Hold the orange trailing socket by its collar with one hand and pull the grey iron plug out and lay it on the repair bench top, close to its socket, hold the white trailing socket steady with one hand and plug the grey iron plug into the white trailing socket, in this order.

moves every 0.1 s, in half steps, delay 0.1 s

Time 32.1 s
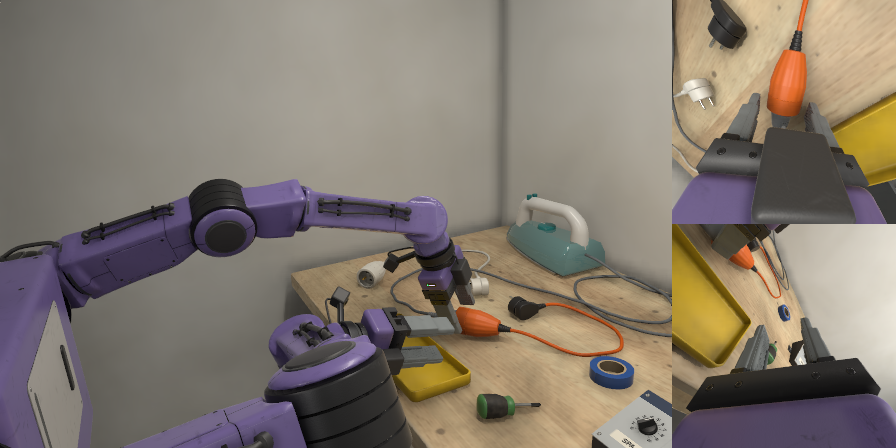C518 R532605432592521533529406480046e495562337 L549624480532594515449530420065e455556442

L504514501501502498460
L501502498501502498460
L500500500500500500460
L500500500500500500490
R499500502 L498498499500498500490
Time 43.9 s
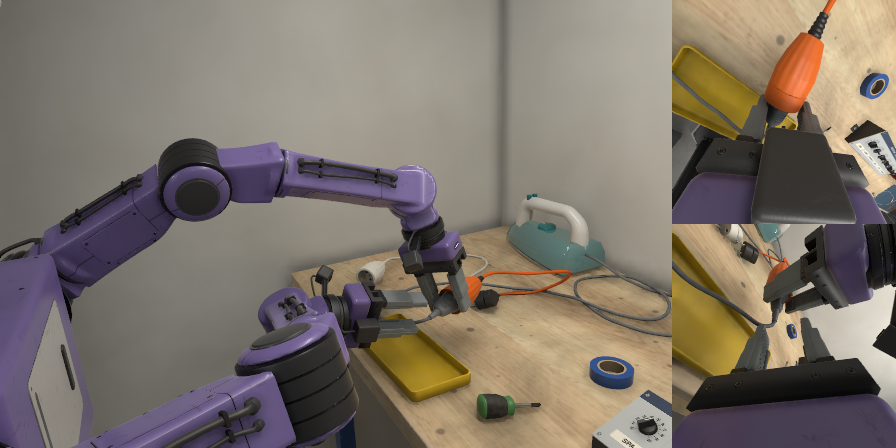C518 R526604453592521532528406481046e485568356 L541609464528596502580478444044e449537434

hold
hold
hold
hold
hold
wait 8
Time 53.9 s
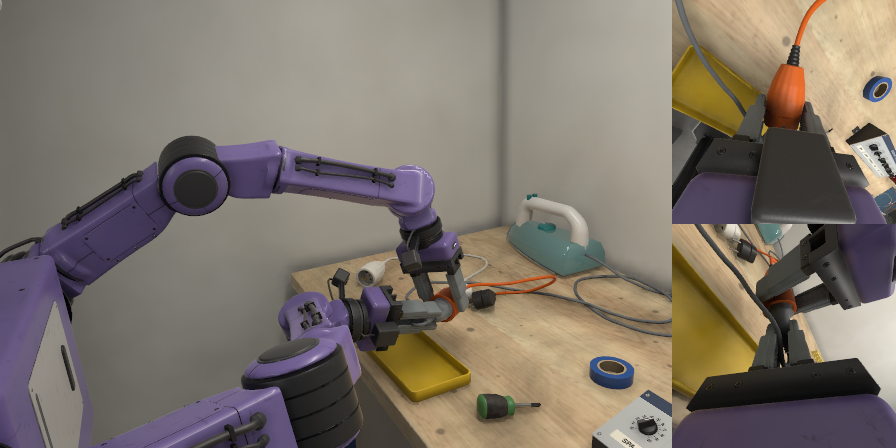C518 R530607450592521534529407480017e488569352 L541609467527596504582479446049e449538438

R487500481
hold
hold
L500498500
hold
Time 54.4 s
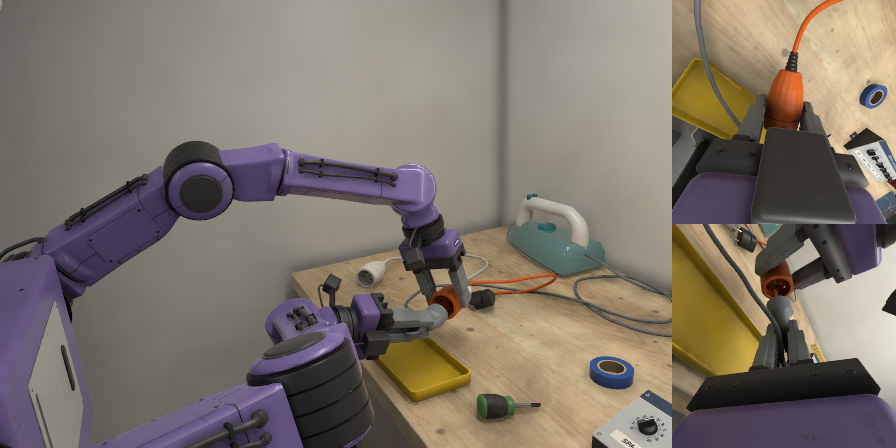C518 R529607448592522533529407480017e489568351 L542609468528596504581479446049e449538439

hold
R512504492513494516500 L501504511500512500500
R524508484527488533500 L504510520500524500500
R541514485536484547500 L506520524500532497500
R549520495538484551500 L509526521500534497500
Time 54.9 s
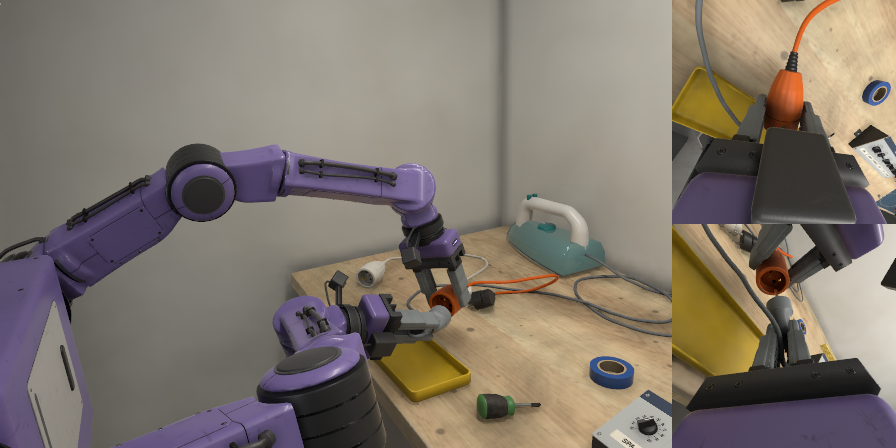C518 R532608446586531540544415472017e493571343 L542611471528596501575479437049e449541443

R553526506536486554500 L507530519500534497500
R552530513534488555500 L507532519498534496500
R551532517533488557500 L506534518500534494500
R553532518532490558500e497552485 L507534516500534494500
R550534519529492562500e492546501 L508534509500534494500
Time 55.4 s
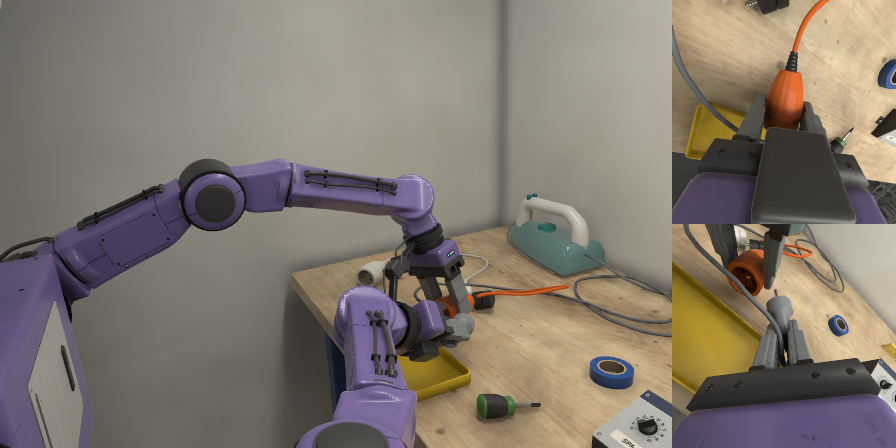C518 R543615449565551557576448460017e495582334 L544618475530595493556476420049e450548450

R547536519526494562500 L506534508500532494500
R541540519522496558500 L505532504500526494500
R537540521518498550500 L503526505500518494500
R527538518513500534500 L502520501500510497500
R517532511 L503516500
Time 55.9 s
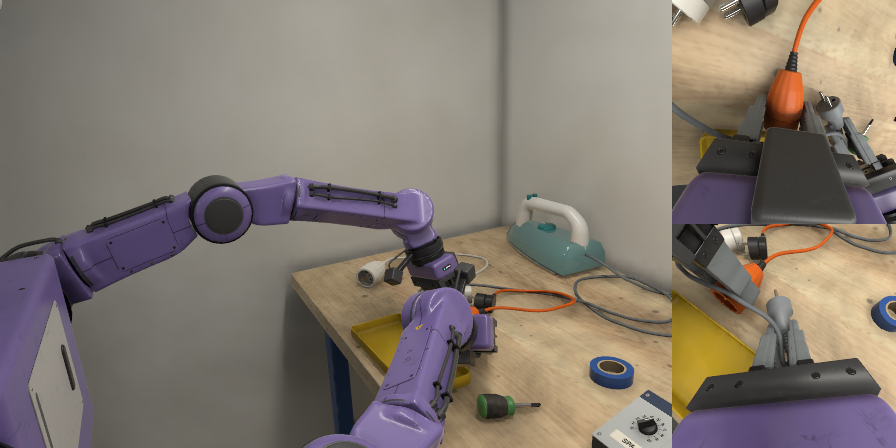C518 R552623453540562567590488457017e492587341 L545624476532594487540474412049e451554454

R509522505
R504510501502500501529 L501504498500500500513
R500502500500500500500
L497500500
R499500502
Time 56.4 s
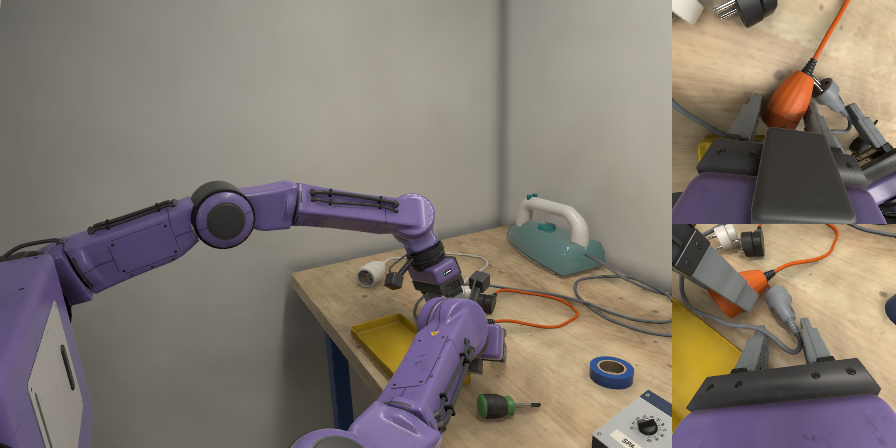C518 R553626454539562568590491457046e491589343 L545625476531594487539475412062e451556454

R500494500 L497494503
R501468496500506500500 L486464514
R499442492502516501500 L470430532502498501500
R497434485503530503500 L453414555506488500500
R494444479505540504500 L442420574508480499500e463412503
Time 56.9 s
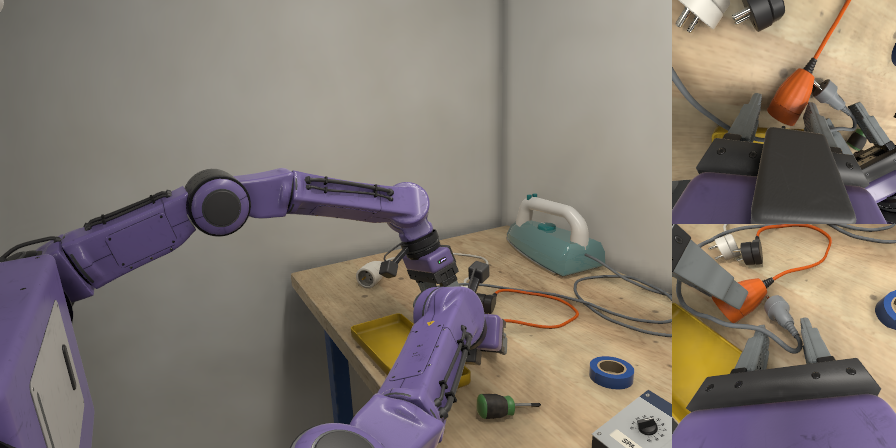C518 R553619453544562565586492450046e492585341 L542617480532594489541475412062e448547455

R496466483503534503500 L438438592511472499500
L437454604513470500500
R503498497 L439468611514468499500
L441478615513468498503
L439488618514468496503
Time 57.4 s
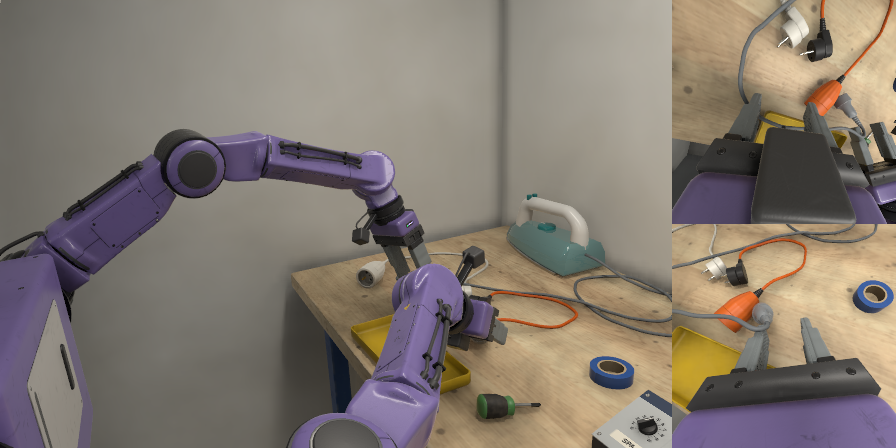C518 R553615451552562558578494438046e493582340 L529607502534594504559482421065e441534457

L440494617514468496500
L443502617512470495500
L446510619514470493500
L450518620514470493500
L451526619514470493500
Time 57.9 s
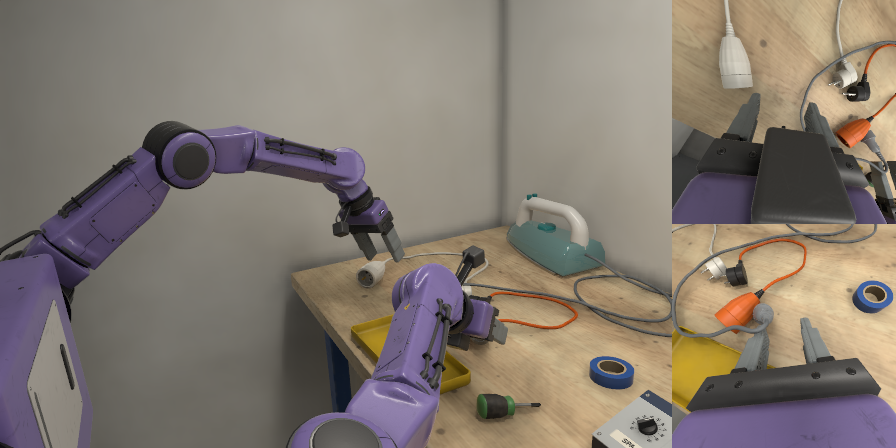C518 R553615450552562559578493438046e493582340 L517608528535591520575486435065e437533463

L463536608512470492500
L476542593512474492500
L488538566509480492500
L496526541507488495500
L499512520
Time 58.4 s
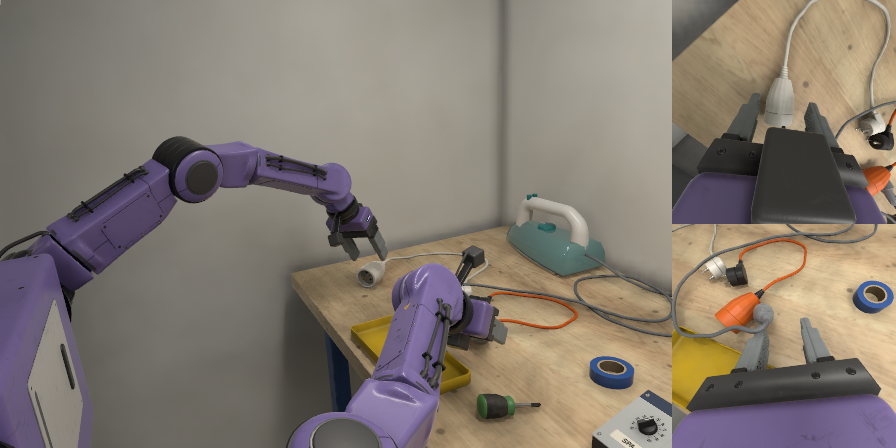C518 R553615451552562558578493438046e493582340 L511615546535588533584486448065e438541469

hold
hold
hold
R499512489
R498524475
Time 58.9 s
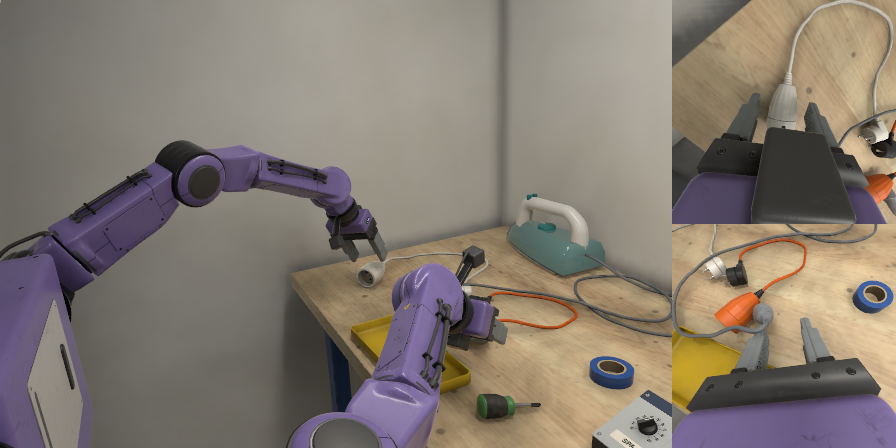C518 R553615450552562559578493438046e493582340 L511616547535587534585486449065e438542469

R498530462
R498526453
R499518449
R497510448
R499504446
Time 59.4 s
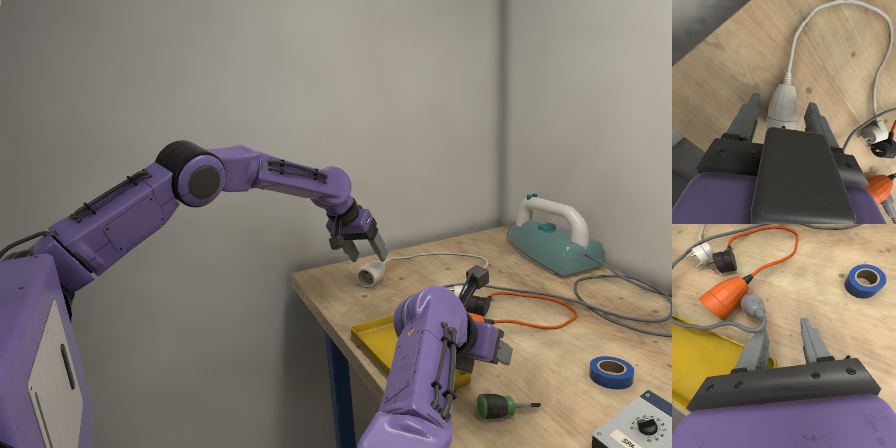C518 R552620441552562559578493438046e496586329 L511616547535587534585486449065e438542469

R499500449e508510447
R500500463
L500500500
hold
hold
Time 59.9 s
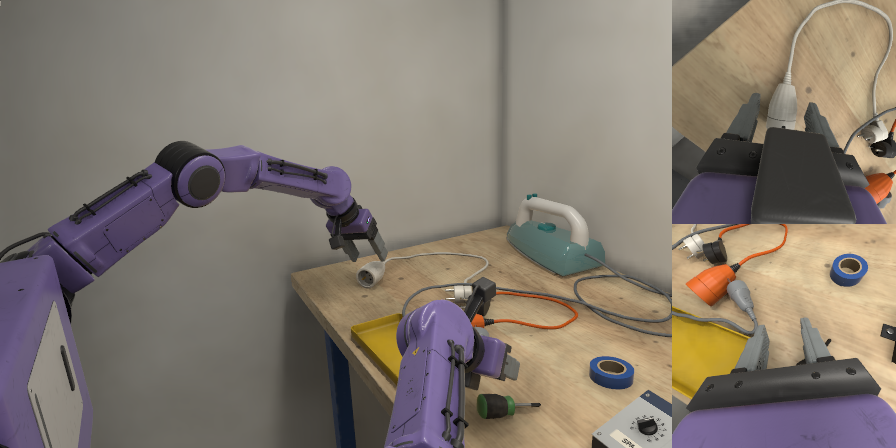C518 R552620434552562559578493438046e497587322 L511616547535587534585486449065e438542469

hold
hold
R496492526491480495497 L504510501495498490500
R494488553482462490500 L509522505490498484500
R489492577478446486500 L514534512489498482500
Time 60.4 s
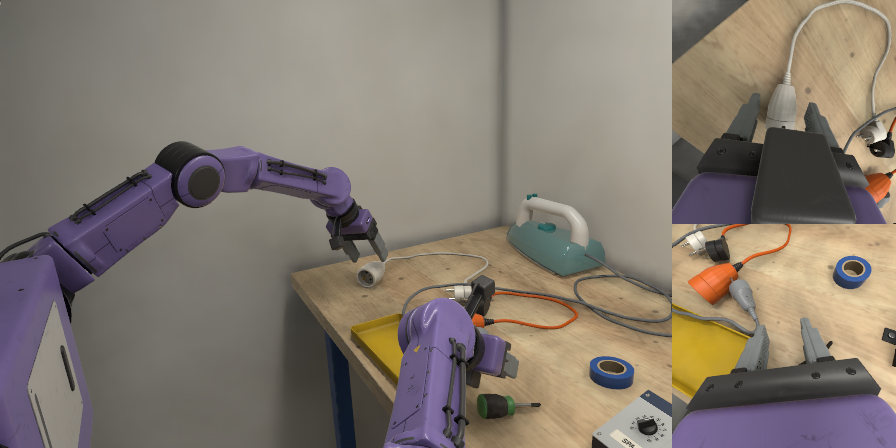C518 R552619437548564560583489445043e497585325 L512617547538587532584481450065e437543471

R487504586478446486495 L515538516
R491520587483458489500 L515536513497500495500
R497532581491476492500 L513530509
R501536564 L512524508
R503536542498496499495 L508518506
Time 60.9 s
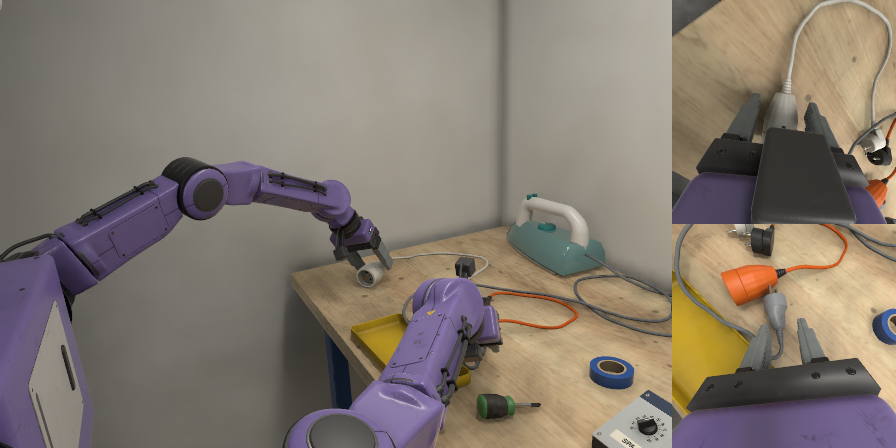C518 R551622454536568564593478471038e492583342 L515624549543586529583475451065e437549475

R505526522 L505512504
R504516508500500500467 L504504501501500498460
L501500498500500500460
L501500498500500500460
L500500500500500500490
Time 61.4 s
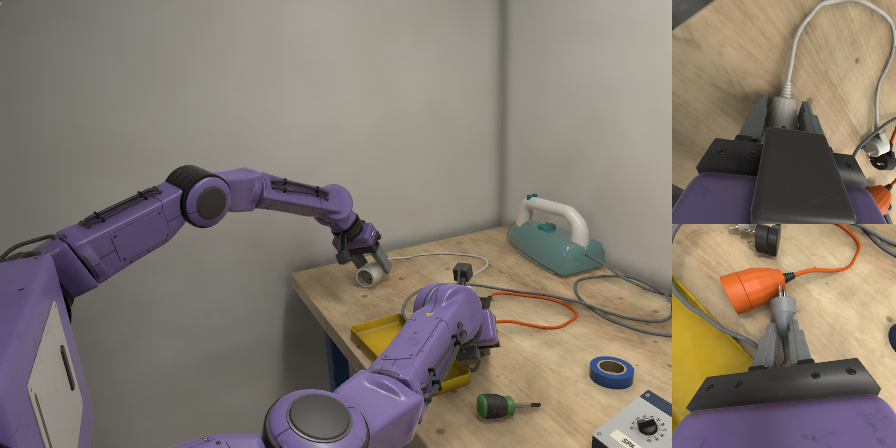C518 R551626458535568565593478472018e487584351 L516626550543585529583475451046e438553476

L500500500500500500490
L500500500500500500490
hold
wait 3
R483468489502502501500 L500484484495498488500
R463434479505504507500 L499470465487496476500
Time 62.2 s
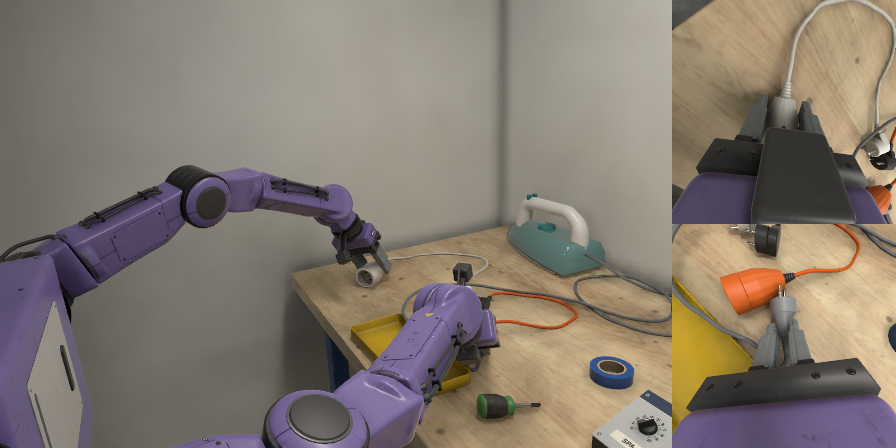C518 R551626458536568565593478472018e488584350 L516626550543585529583475451046e437552476

R442416479514508520500 L497460445481496463500
R424422485526514538500 L495460432475496458500
R413436497532518548500 L494466427471496454500
R408448509534520555500e511526459 L496474428468498454500
R405458516532518558500 L498478428466500453500
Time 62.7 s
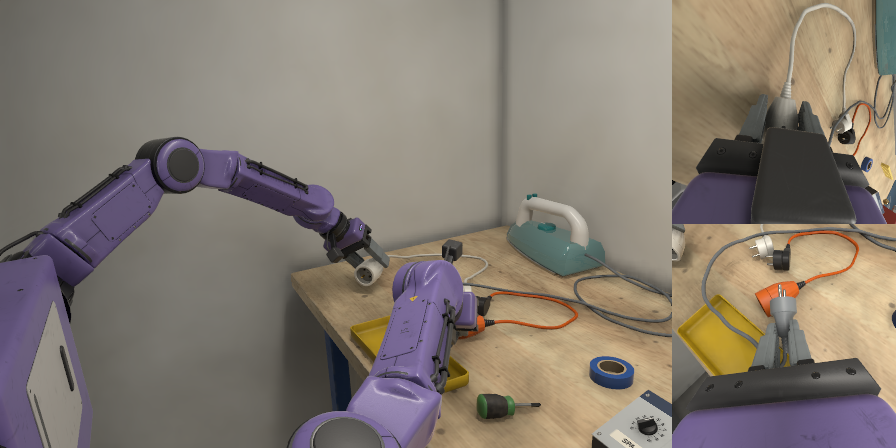C518 R538611455528564571592502462018e495582336 L515619538564574519574446460045e421537482

R404462518532518561500 L497476426466502453500
R399468519529518562500 L495474425465502455500
R400472522529516562500 L494474424464504456500
R399476527526514562500 L493476425463504458500
R402478529522514563500 L493476428463506458500
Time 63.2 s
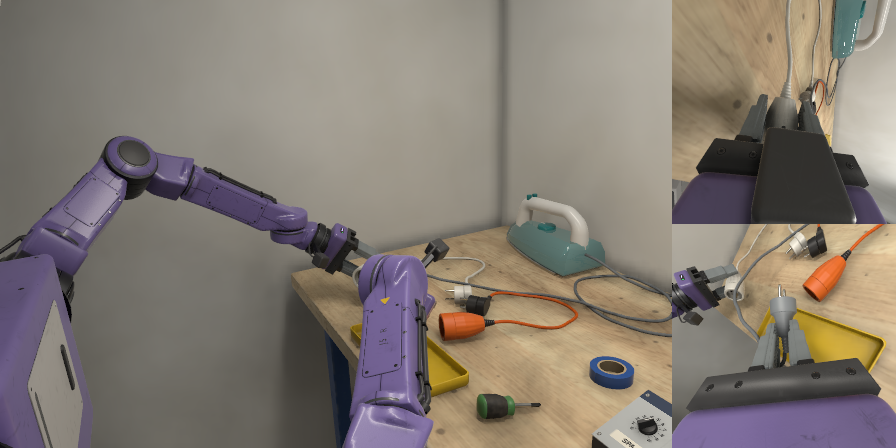C518 R517604460511556582575549456018e494591334 L514615522585552502551417477045e397547496

R402482532521512565500 L490478428460508458500e416598534
R402484535518512565500 L487478431460510458500
R404488539518510565500 L485478432460512461500
R410490541515508565500 L485478435461512462500
R430496543512506557500 L485480440463512466500
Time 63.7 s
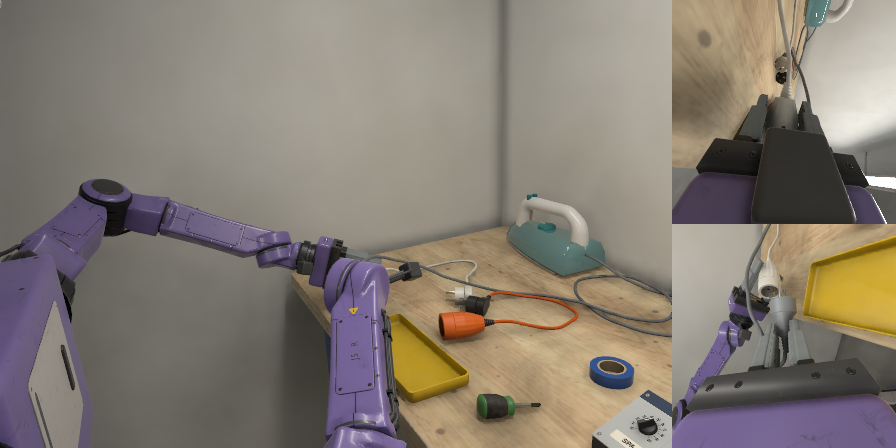C518 R496601467495545589538583460018e488600339 L512610507596524485524403502045e383565501

R452500541508504546500 L487484450468512470500
R474502530506502534500 L491488461475510476500
R486502520503502521500 L495492475483506483500
R494500510502500513500 L497494485491504492500
hold
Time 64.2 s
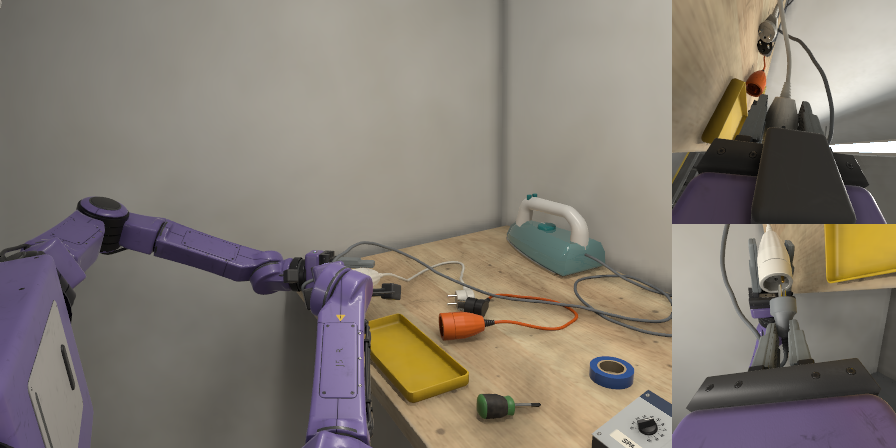C518 R487601474485538591512593464018e483604345 L510608498597502476507402520045e382569501

R499498502502500501500 L498498496498502499500
hold
hold
R498500499
hold
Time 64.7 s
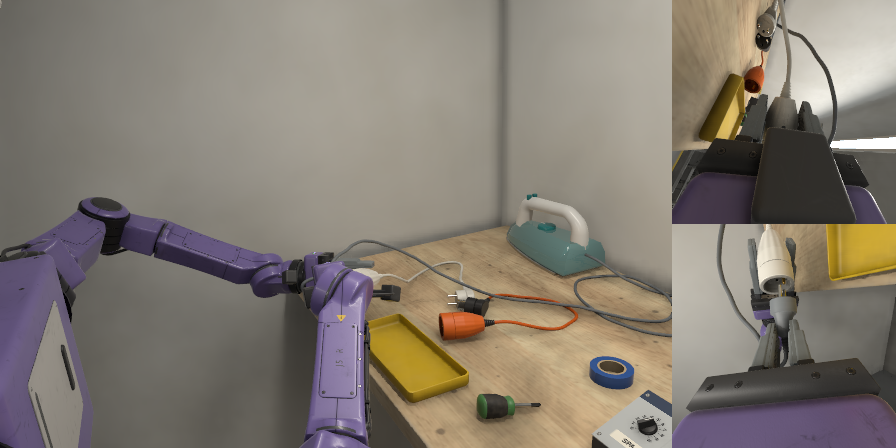C518 R487601475485537592510593464018e483604345 L510607497597501475507402521045e382569501

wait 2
R501498498507494504500 L500498500497498495500
R504498498515490507500 L500498500492498491500
R504498498521486510500 L500498500489496488500
R506498500519488508500 L500498500489496488500
R503498500515490507500 L500498500492498491500
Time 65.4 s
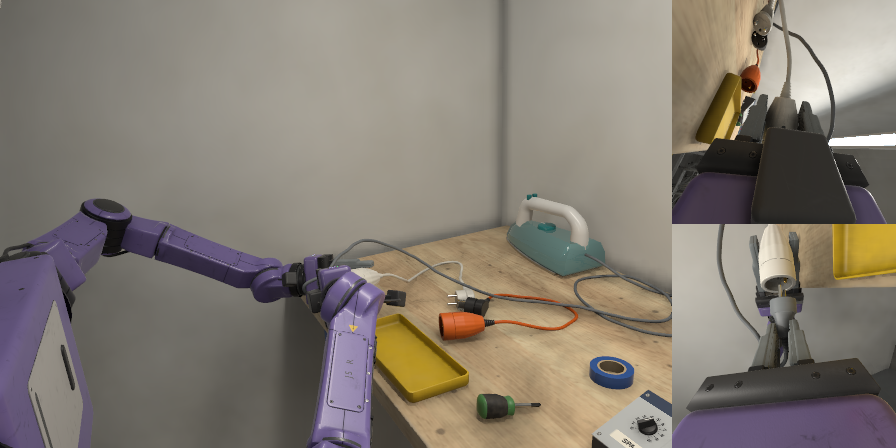C518 R488601475477528593508596474018e481608345 L510607497597495477501404526045e383570501

R503498500510494503500 L498498499495498493500
hold
L500500497497500497500
R498498499502500501500
hold
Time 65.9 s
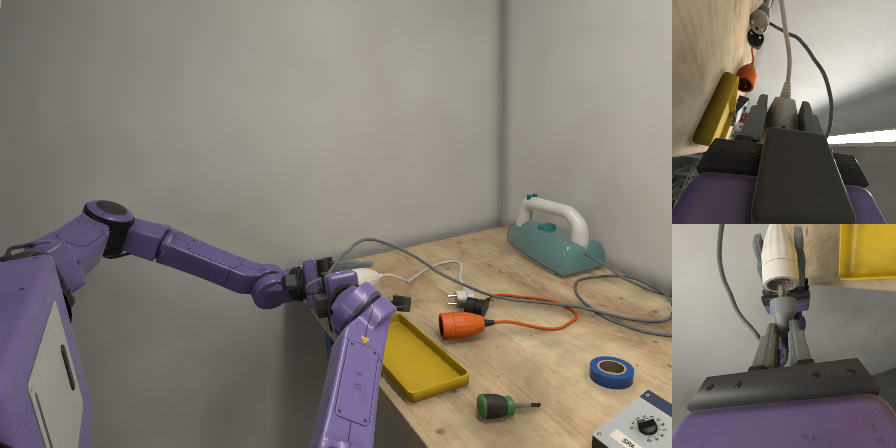C518 R488601475474523594507597478018e480609345 L510607497597491478498404529045e384571501

L500498500500500500500
hold
hold
hold
hold
R507500504500498497500
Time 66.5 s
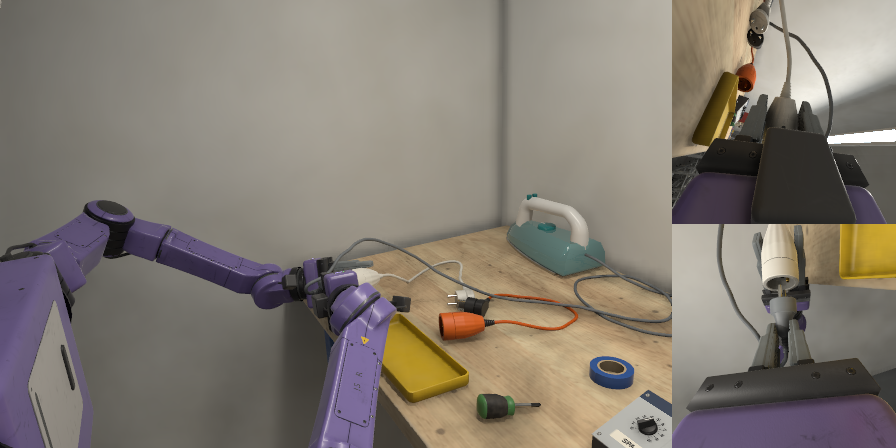C518 R488601475474523594507597478018e480609345 L510607497597491478498404529045e384571501

R512500508497498495500
R515500513
R515502516
R514504514
R512504513
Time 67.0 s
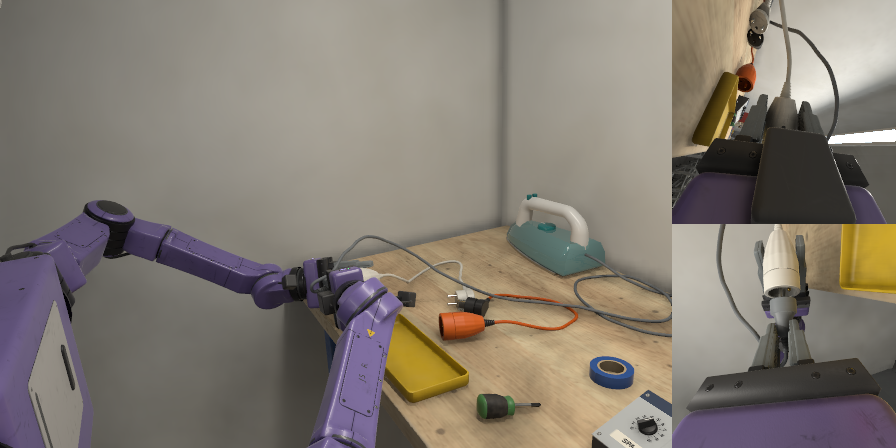C518 R491601477473525593509597477017e480606348 L510607497597491478498404529045e384571501

R512504513e500484513
R512504513e502480513
R515504516e503478515
R518504516e501478517
R517504514
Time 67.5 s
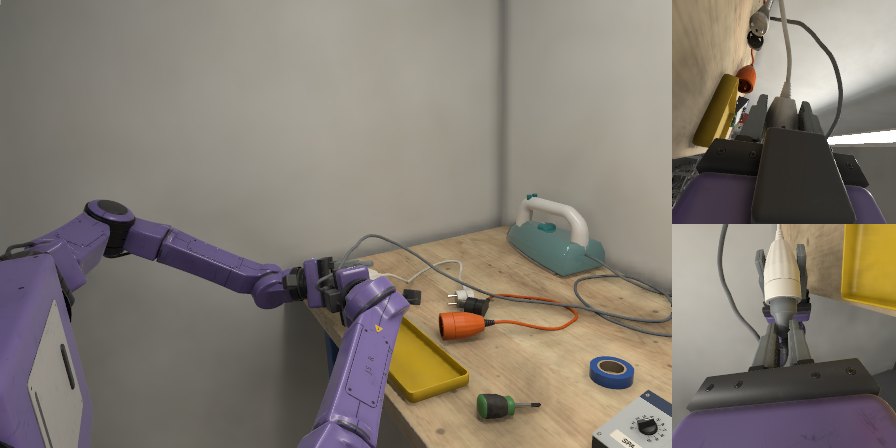C518 R493602480472524593509597477017e480602351 L511607498597492479498404529045e384571501

hold
hold
hold
R510506503
R513508500
R516508506
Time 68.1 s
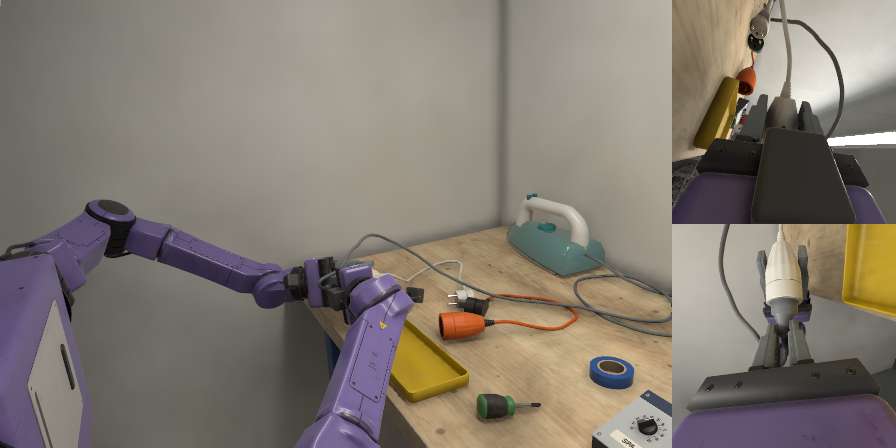C518 R494602480471524593509597477017e480601352 L511608499597492479498404529045e385571501

R519508511
R512506513e500486513
hold
hold
R509504505
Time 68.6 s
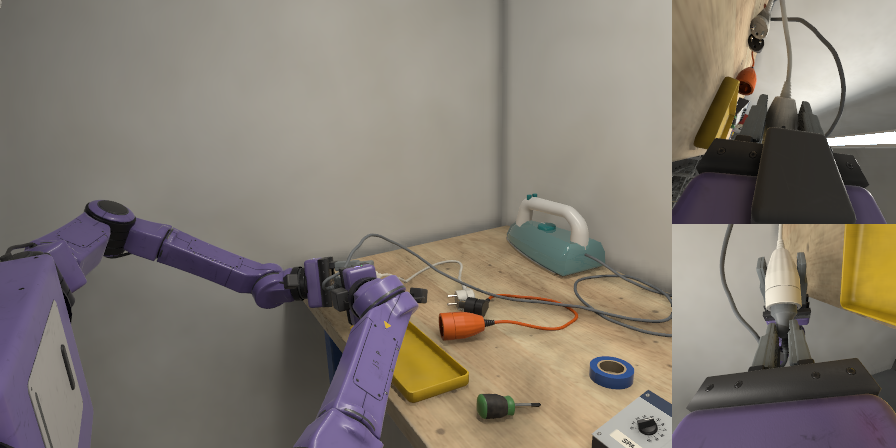C518 R495602481471524593509597477017e481600353 L511608499597492479498404529045e384571501

hold
hold
R517508514499502502500
R526512522499500502500e489466535
R531514529497498503500e481450550
R529514530e480448554
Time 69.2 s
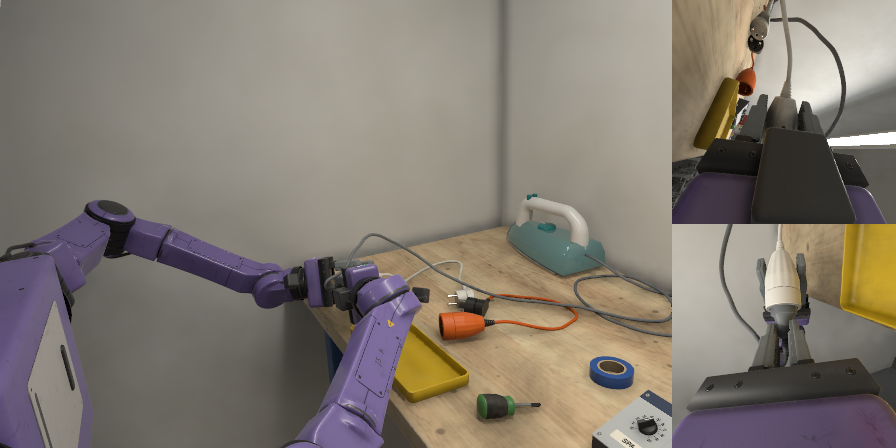C518 R497603482469525592508597477018e480596356 L511608500598492480498404529045e384571501

R520512525
hold
hold
R504506514
hold
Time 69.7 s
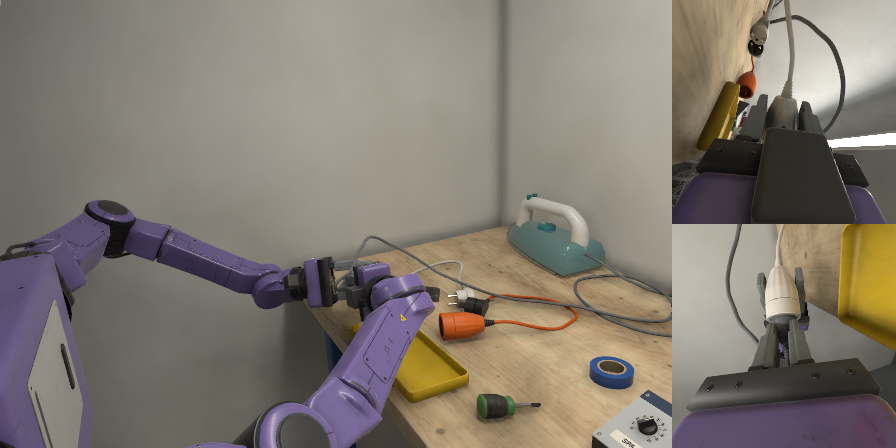C518 R500604484468525591507597476018e479592359 L510608501598492481498404528045e384571501

hold
hold
R500502500
R498496487500506497500
R497494479
